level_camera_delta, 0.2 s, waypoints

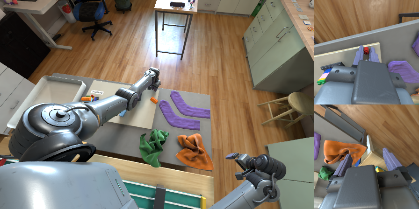R 423 716 -11, 0 100 0, 60 0 -80, 94. L -23 879 583, 0 100 0, 83 0 -56, 21. Base. Head 53 64. Camera 910, 0 90 44, 100 0 0

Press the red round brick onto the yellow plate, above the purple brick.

R500500500 L499498500500500500479 B500500500
